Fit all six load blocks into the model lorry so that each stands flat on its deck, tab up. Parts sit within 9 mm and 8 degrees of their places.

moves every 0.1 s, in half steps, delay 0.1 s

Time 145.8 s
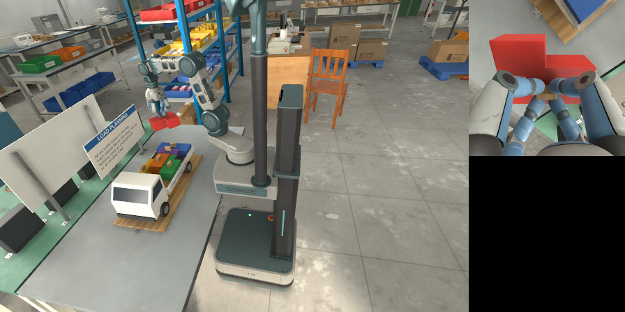C537 R383648553499600501400499500015t500482655i518500656m500517656r483500656e450574522

R512484386499420498500
R511486389499420498500
R511488389499422498500
R511490389499422498500
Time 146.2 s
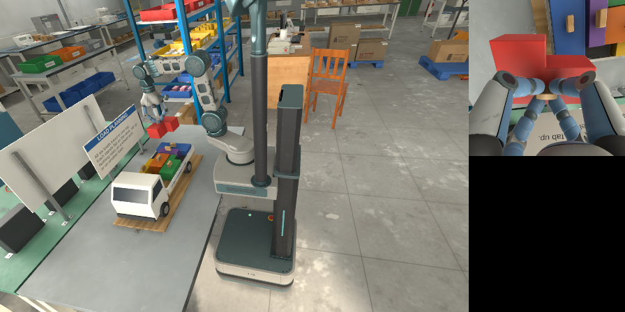C537 R386646530499600501416500446015t500482655i518500656m500517656r483500655e457572515

R513492388499422498500
R513492388499422498500
R512492386499422498500
R512494383499422498500
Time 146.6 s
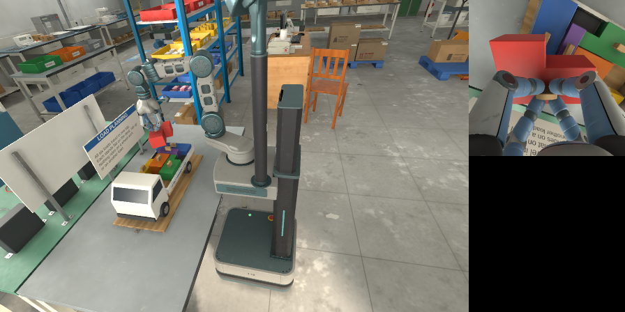C537 R388644507499600501459500409015t500482655i518500656m500517656r483500655e461572511

R512496379499424498500
R512500375499424498500
R512502372500426500500
R513510374498432501500
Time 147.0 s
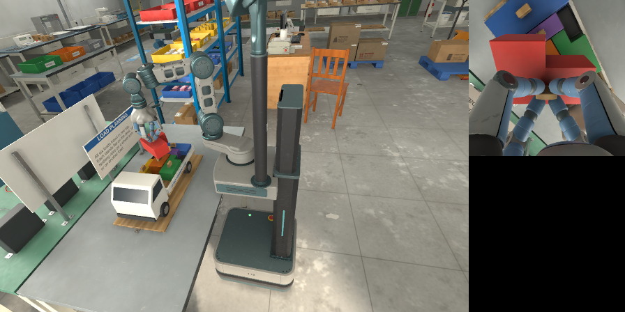C537 R391644481500600501514501401015t500482655i518500656m500517656r483500655e457572506

R513518381494442501500
R510532403492456502500
R508540430492470502500
R504538460494484501500t500516491i470500480m500470479r529500481
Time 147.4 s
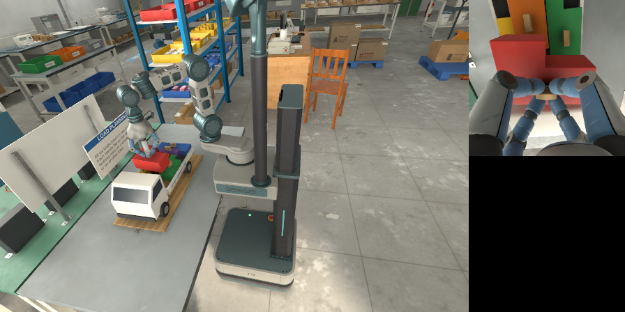C537 R393650458499600497550498414015t500482655i518500656m500517656r483500655e452572500

R501526483496494500500
R501514497
hold
R499498503
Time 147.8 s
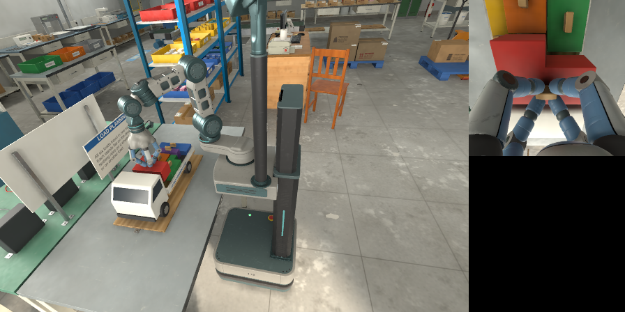C537 R394655454499600495555496416015t500482655i518500656m500517656r483500655e451572499

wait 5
R500498500
hold
hold
R501504502497498502500
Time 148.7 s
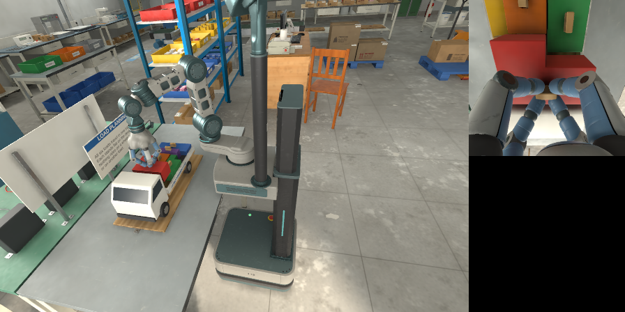C537 R394655454499600495554496416015t500482655i518500656m500517656r483500655e451572499

R504508502493498504500
R504512502
R503514501
R500522500
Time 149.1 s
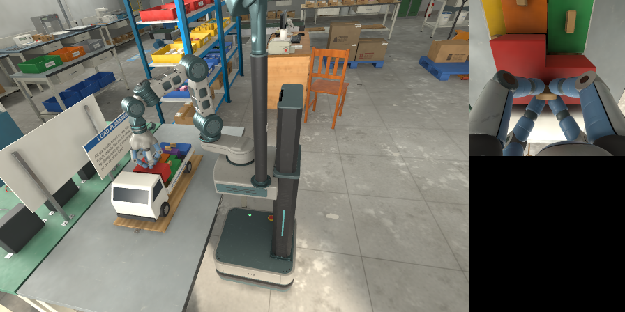C537 R394658454497600492555494417015t500482655i518500656m500517656r483500655e452572500

R500524500
R500526500
R500526500
R500526500
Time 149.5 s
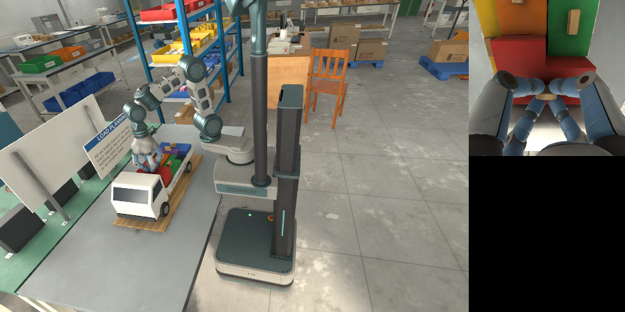C537 R394664454497600492555494417015t500482655i518500656m500517656r483500655e450573499

R501524502
R500524500
R502524499i470500479
R502518499
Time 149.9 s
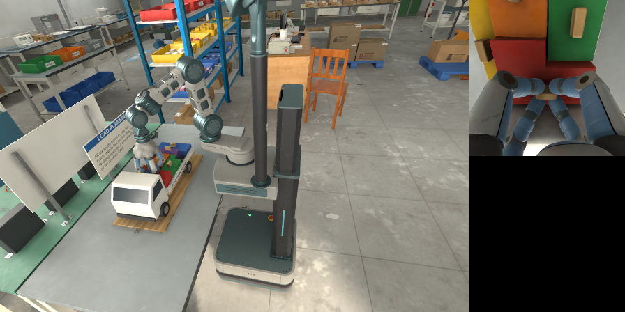C537 R394670454498600492555494417015t500482655i518500656m500517656r483500655e448573498

R500510500
hold
hold
R501500502497500499500t500512494i476500485m500477486r522500487
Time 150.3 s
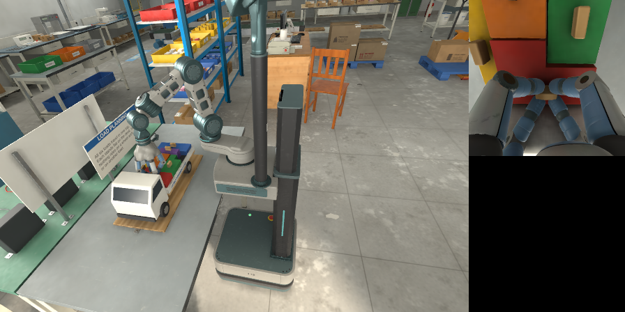C537 R394671454498600492555494417015t500482655i518500655m500517656r483500655e448573497

R501498502496500500500t500504498i492500496m500492496r508500496
R501498502494500501500t500499500i501500500m500501500r499500500
R501498502492500502500t500497500i503500500m500503500r497500500
Rt500495500i505500500m500504500r495500500
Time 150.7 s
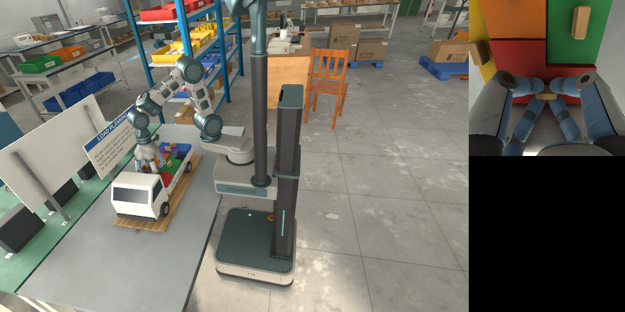C537 R394671454497599487555491417020t500480656i520500656m500519656r481500656e449573499

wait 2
Rt500501500
Rt500499500i502500500m500504500r497500500
R500492500t500498501i502500501m500504501r497500501
R500480500t500497501i503500501m500504501r497500501
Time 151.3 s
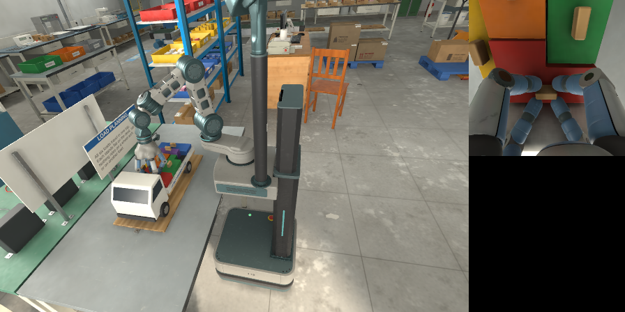C537 R394671454497599487555491417028t500476656i524500656m500523656r476500656e449573500

R500460500502500499500t500497501m500503501r497500501
R504438500508500498500t500498501i502500501
R514420504514500496500t500487501i513500501m500513501r487500501
R530414508519500496500
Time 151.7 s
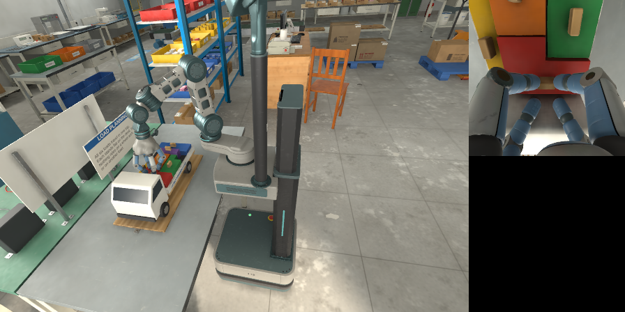C537 R395661455497599490555493417035t500473657i527500657m500527657r473500657e453572501

R547420512516500495500m500511500
R561432517511500496500t500496500i505500500r495500500
R566450521
R563466521
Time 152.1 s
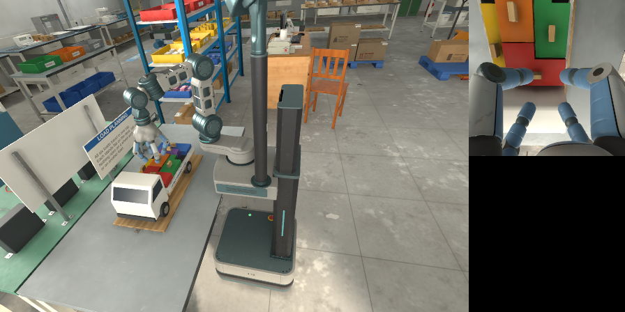C537 R405645458499600499555500417059t500461657i539500658m500539658r461500658e462572506

R550480517
R532488511
R516494504
hold
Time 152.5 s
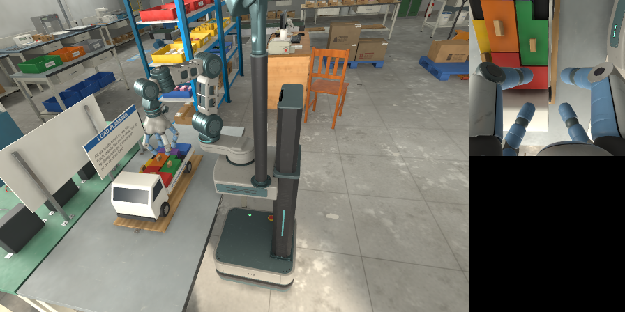C537 R414641461499600499555500417060t500460657i539500658m500540658r461500658e466574512

hold
hold
R501500502
hold
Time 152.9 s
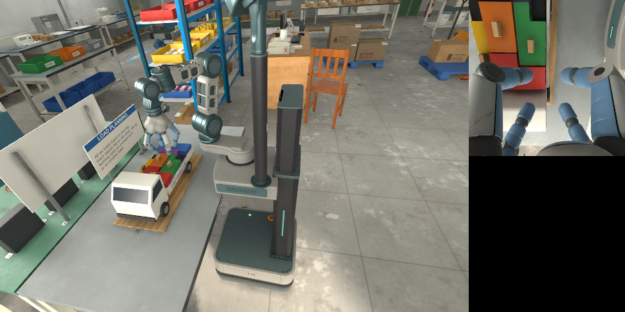C537 R414641461500600500555500417060t500460657i539500658m500540658r461500658e466574511

hold
hold
hold
hold
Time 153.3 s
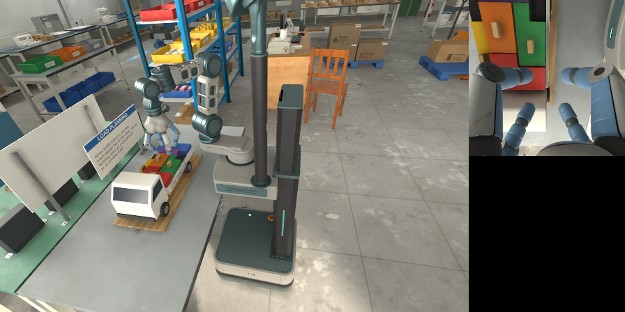C537 R415641461500600500555500417060t500460657i539500658m500540658r461500658e466574511

hold
hold
